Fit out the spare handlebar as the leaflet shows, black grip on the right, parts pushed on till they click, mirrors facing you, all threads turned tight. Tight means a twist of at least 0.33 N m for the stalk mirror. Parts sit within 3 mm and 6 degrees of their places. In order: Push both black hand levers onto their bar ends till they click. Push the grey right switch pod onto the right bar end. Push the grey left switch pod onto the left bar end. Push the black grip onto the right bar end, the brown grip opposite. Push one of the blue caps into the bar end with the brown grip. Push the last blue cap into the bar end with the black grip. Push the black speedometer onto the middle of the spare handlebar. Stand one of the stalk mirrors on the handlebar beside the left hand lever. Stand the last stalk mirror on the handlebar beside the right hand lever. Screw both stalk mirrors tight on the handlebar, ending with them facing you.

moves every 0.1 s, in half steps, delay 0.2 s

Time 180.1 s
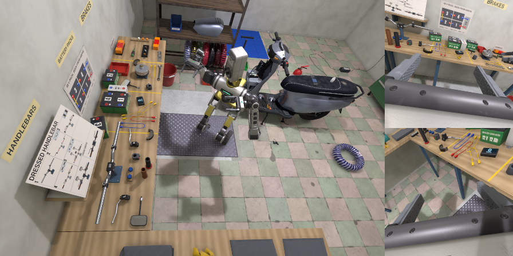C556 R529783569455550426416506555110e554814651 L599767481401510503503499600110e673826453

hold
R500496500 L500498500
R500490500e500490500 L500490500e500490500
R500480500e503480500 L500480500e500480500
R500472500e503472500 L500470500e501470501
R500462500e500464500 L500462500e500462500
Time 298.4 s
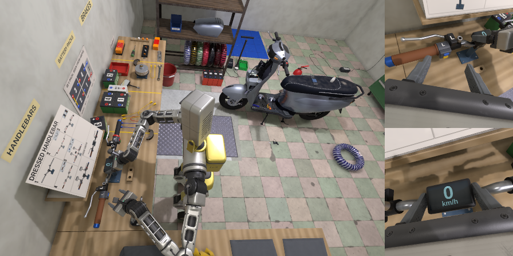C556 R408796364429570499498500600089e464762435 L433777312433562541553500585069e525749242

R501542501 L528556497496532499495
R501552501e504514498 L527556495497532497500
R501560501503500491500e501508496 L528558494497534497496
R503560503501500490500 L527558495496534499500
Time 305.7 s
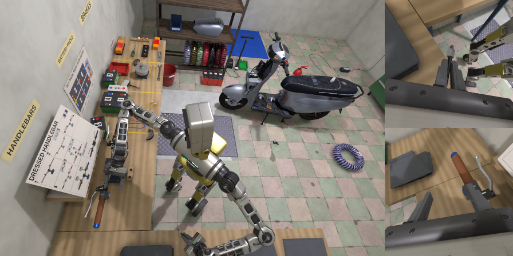C556 R431777315491562422401500512070e430743430 L534813268445571544562500578008e629759270

B500500576
B500500573
B500500570
B500500567
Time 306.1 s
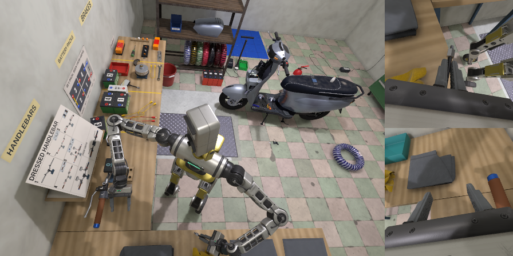C556 R447777289509562422401500488070e420743400 L558813267436571530542500591008e651759292

B500500562
B500500556
B500500551
R499500501 B500500545
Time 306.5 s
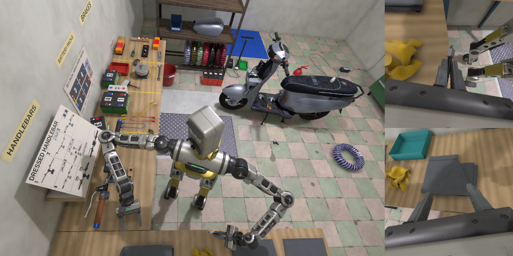C556 R465777271524562425405500469070e416743375 L578813271431571517524500597008e664759314

B500500539
B500500533
R499500501 B500500526
L497500500 B500500519
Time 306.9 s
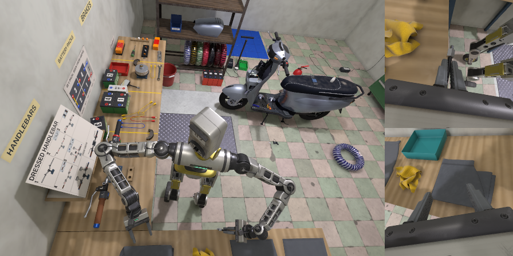C556 R478777262533562429409500458070e417743359 L590813276430571508512500599008e670759329

B500500512
R499500501
B498500501
L500498500 B493500500
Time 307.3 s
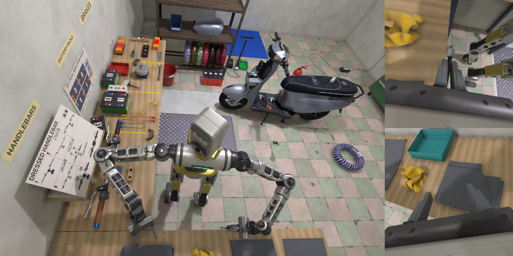C556 R482777259536562430411500454070e417743354 L593813278429571505508500600008e671759333

B488500500
B482500500
B477500500
B472500500
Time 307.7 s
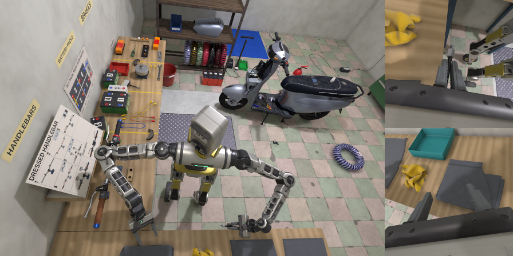C556 R482777264536562430411500454070e418743359 L594813282429571506508500600008e672759338

B468500500
B463500501
B459500501
B454500501
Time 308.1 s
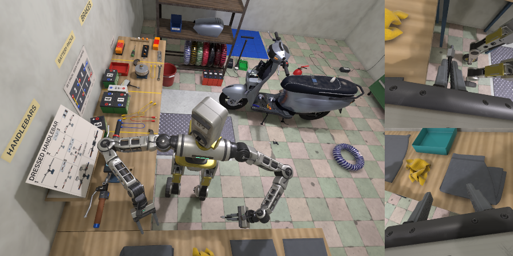C556 R484777278536562430411500454070e419743373 L595813296429571505508500600008e673759352

B450500500
B447500500
B444500501
B440500501
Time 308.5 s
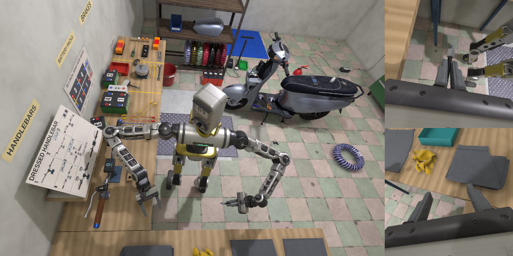C556 R485777299536562430411500454070e420743394 L597813318429571505507500600008e675759374

B437500500
B434500500
B432500501
B431500501
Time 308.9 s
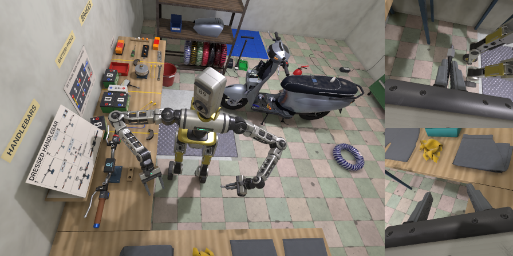C556 R488777327537562430411500454070e422743422 L599813346429571505507500600008e677759402

B430500501
B428500501
B427500501
B427500501
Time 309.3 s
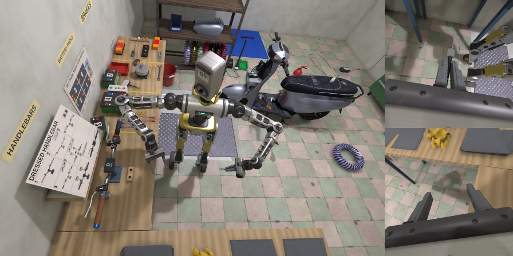C556 R490777358537562430412500453070e425743453 L601813377429571505507500600008e679759434

B427500501
B428500500
B428500500
B429500501
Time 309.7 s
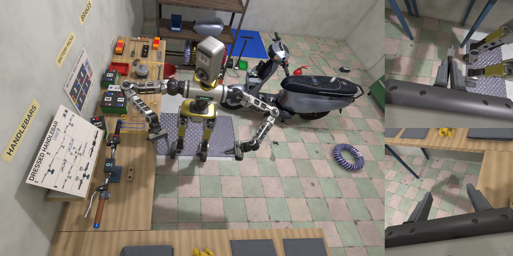C556 R493777390537562430412500453070e427743485 L604813410429571505507500600008e681759466

B431500501
B433500501
B435500501
B438500501
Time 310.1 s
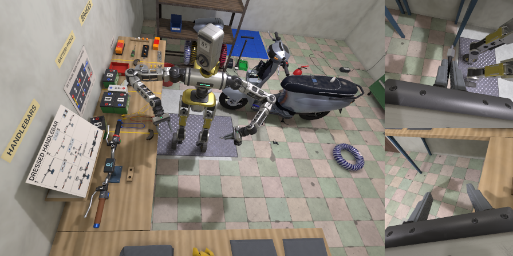C556 R495777421537562430412500453070e429743515 L606813441429571505506500600008e684759498

B441500500
B444500500
B447500500
B451500501
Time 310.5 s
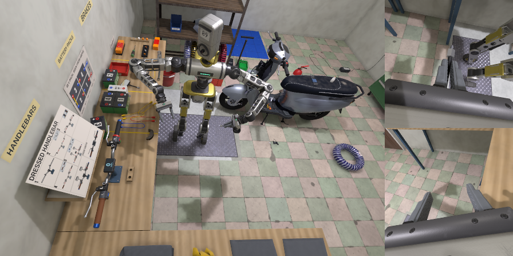C556 R497777448537562430412500453070e431743542 L608813468429571504506500600008e685759524

B455500501
B459500501
B464500500
B469500500
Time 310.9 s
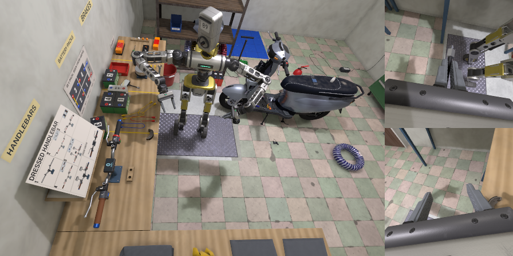C556 R499777468537562431412500453070e432743562 L610813488429571504506500600008e687759545

B474500500
B478500500
B483500500
B489500500
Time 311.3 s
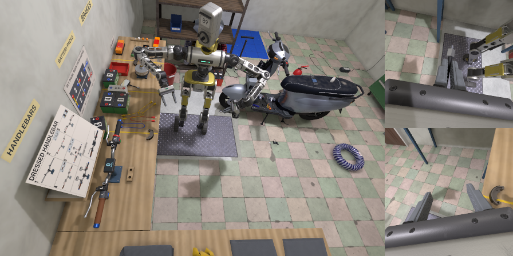C556 R499777480537562431412500453070e433743574 L610813500429571504506500600008e687759557

B494500500
hold
hold
hold
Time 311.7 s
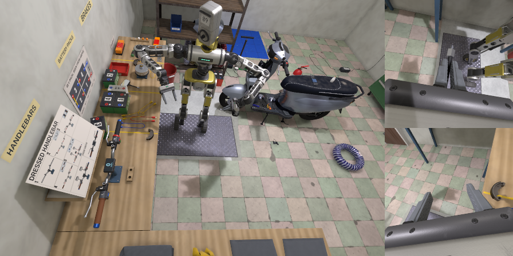C556 R500777483537562431412500453070e433743577 L610813503429571504506500600008e688759560

hold
hold
R491480527501496501497
R480458556502492504494
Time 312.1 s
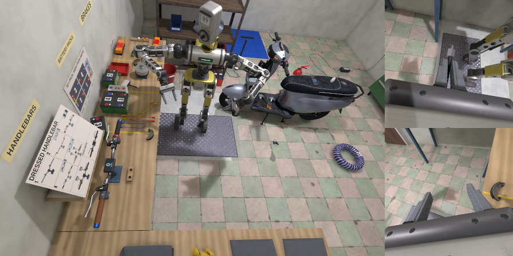C556 R499777483537562431412500453070e433743577 L610813503429571504506500600008e688759560

R472444573502490504500
R471442580502488504500
R468442583503486506500
R464446584504486507495
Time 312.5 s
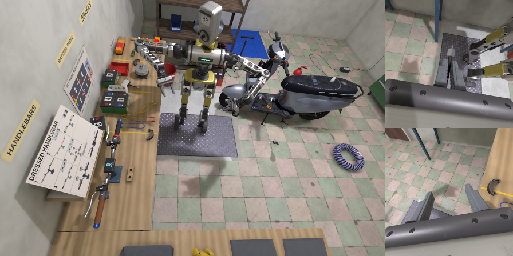C556 R494766498540564434416498446064e433737594 L610813503429571504506500600008e688759560

R455458587503484508500e527498598
R448470589503484508497e535508600
R441486588503482508500e540516591
R434502586503480508500e543522583
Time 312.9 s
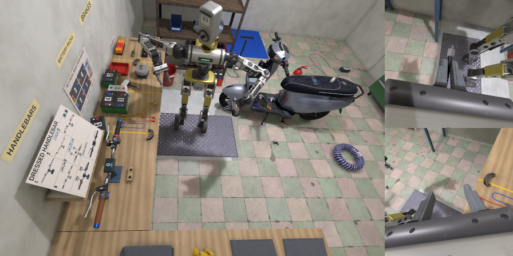C556 R484756517543567440422494437056e439737616 L610813503429571504506500600008e688759560

R430516582503482508500e547526573
R427526579502482510497
R427532576503482511500
R427534576503482511500
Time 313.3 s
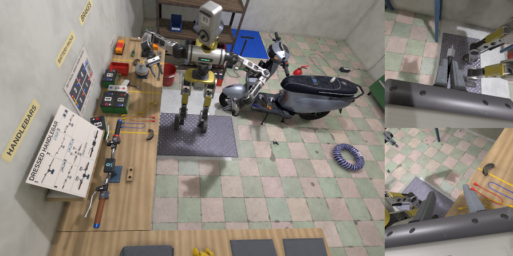C556 R470759535546571447432489427053e449742633 L610813503429571504506500600008e688759560

R424534577503482511500
R424534577504482510497
R425536575506482511500
R424540574506482511500e510510510
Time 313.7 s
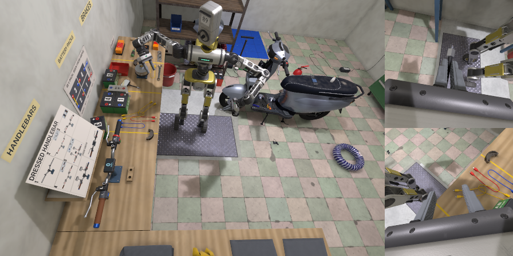C556 R454766551547575454444486419050e456744640 L610813503429571504506500600008e688759560

R424548568504482510500e504512504
R425556561504484507495e497512494
R426564554506486506500
R430576544509488505500e481494482
